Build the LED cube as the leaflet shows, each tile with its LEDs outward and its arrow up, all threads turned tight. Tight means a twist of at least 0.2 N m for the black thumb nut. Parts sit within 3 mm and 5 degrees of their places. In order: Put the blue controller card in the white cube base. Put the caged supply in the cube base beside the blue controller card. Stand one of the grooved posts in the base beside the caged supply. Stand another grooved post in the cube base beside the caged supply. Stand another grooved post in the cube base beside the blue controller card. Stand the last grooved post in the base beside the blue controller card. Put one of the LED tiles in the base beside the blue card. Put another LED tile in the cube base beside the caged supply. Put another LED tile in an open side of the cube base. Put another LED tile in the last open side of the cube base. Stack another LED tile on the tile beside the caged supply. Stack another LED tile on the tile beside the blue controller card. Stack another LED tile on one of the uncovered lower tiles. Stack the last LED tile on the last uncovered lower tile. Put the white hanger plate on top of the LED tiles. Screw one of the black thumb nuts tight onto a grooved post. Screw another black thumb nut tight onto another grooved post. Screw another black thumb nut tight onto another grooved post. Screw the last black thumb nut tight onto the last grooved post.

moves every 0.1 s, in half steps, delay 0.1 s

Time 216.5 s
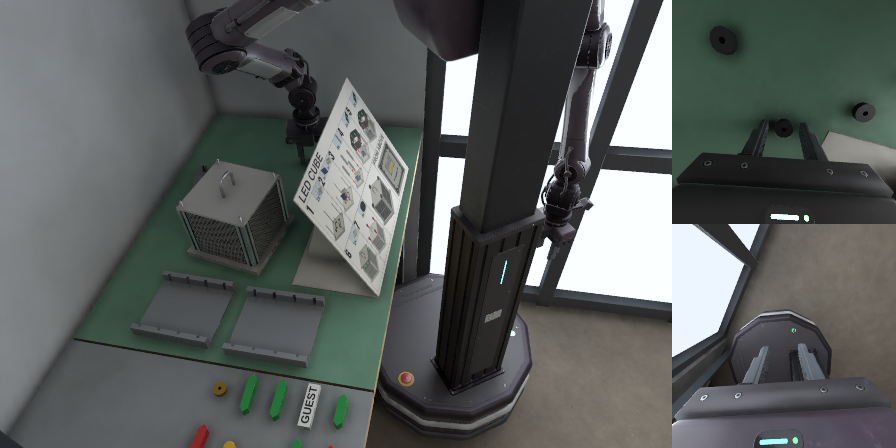C546 R625785487500600500538500407040e623643510 L468724526500600500600500497044e438608474

L501500498500500500500
L501498498500500500466
hold
hold
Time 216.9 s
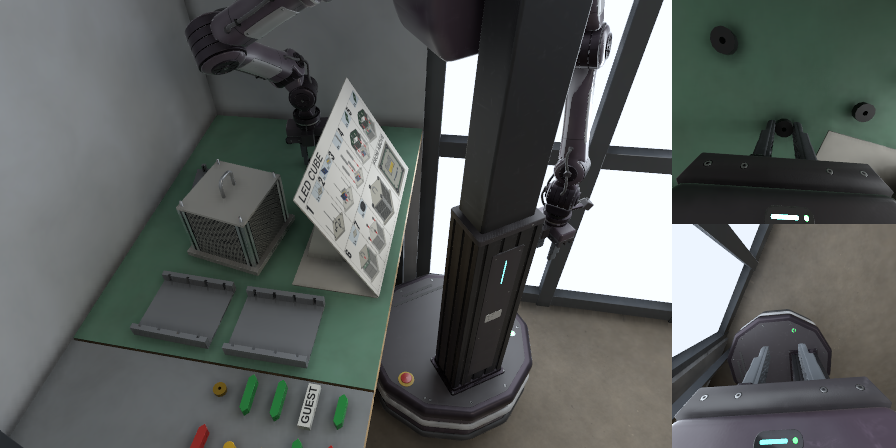C546 R625785487500600500538500407040e623643510 L468724526500600500600500497024e438608474

L501500498
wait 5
L501484498
L497468497500496500500
L482454485500484500500
L466444469500472500500
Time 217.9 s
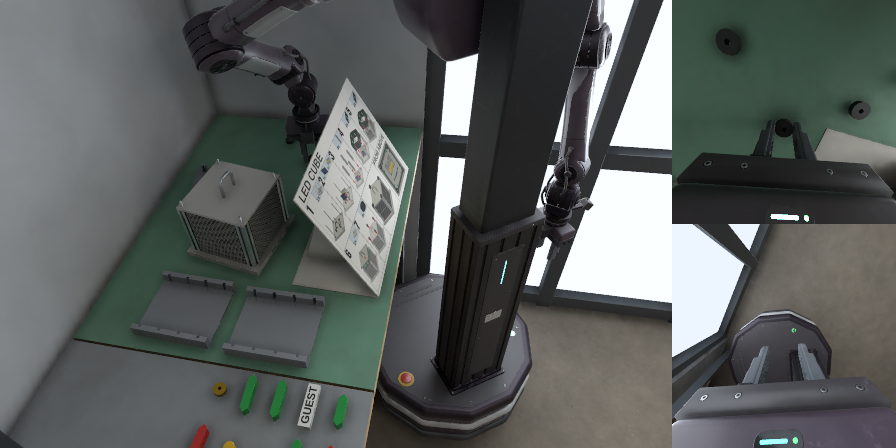C546 R625785487500600500538500407040e623643510 L467720526500600500600500498024e437607472

L450436450500454500500
L442432438501440498500
L444430427501434498500
L452428420498432499500
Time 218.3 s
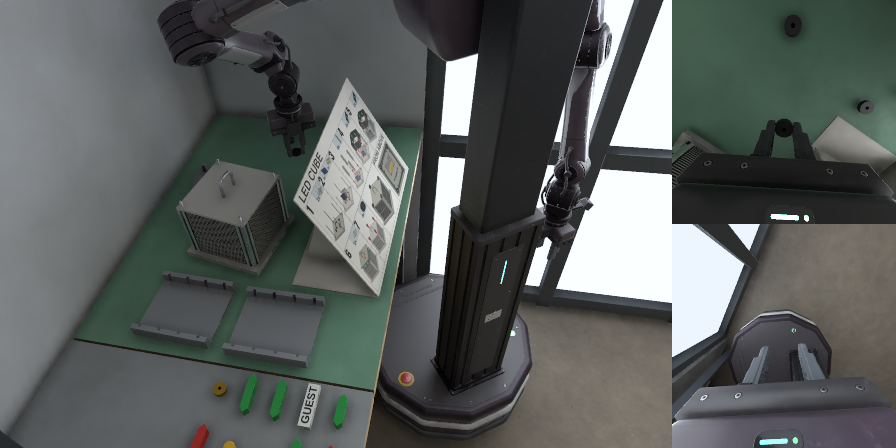C546 R625785487500600500538500407040e623643510 L457707516500600500595500531024e432595459

L465426418498430499500
L477426413500428500500
L490428410500428500500
L499432408500430500500e533398433
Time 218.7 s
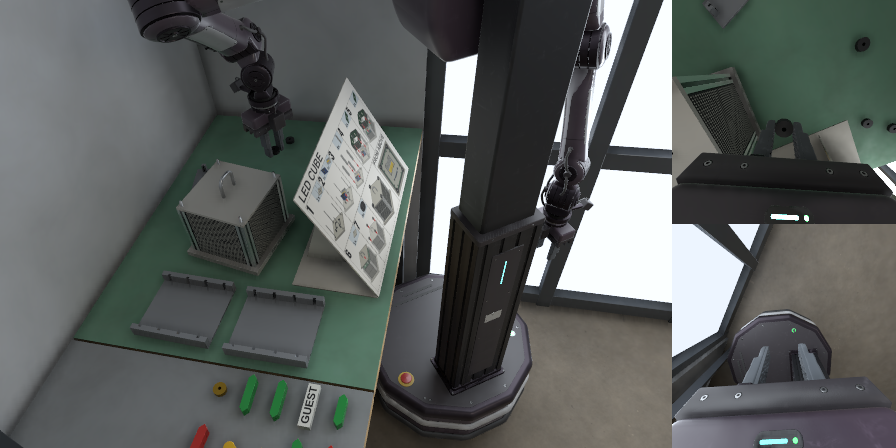C546 R624785487500600500538500407040e623643510 L448691497500600500565500576024e431573442

L509442408500434500500
L518456416500440500500
L521478432500452500500
L517496452500466500500
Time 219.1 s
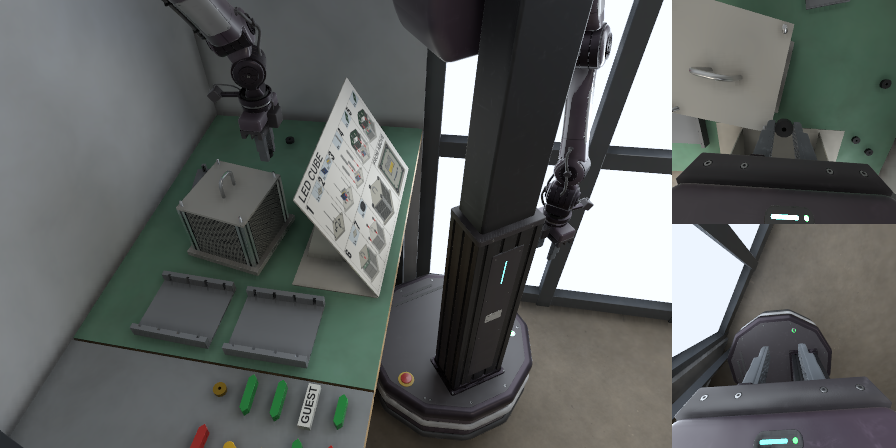C546 R625785487500600500538500407040e623643511 L449678478499600500520500598024e440552429

L509514474500482500500
L505524491
L501516498
L503504500500500500500
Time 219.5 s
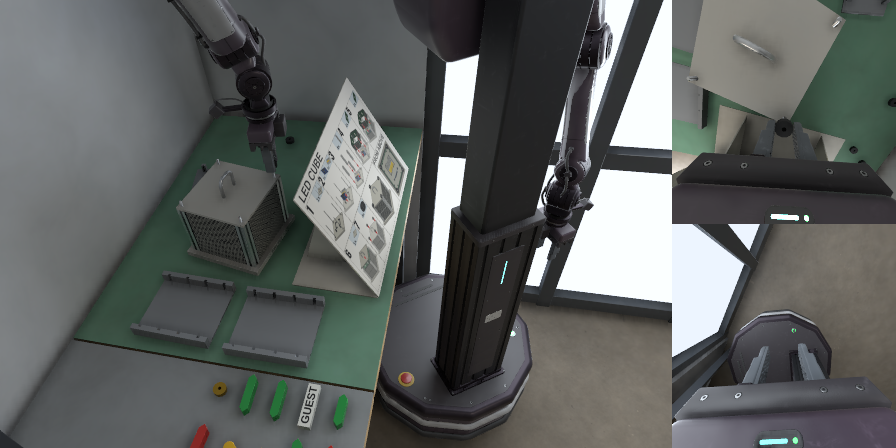C546 R625785487500600500538500407040e623643511 L452680471500600500503500600024e441549428

hold
L503498500
hold
L503502500
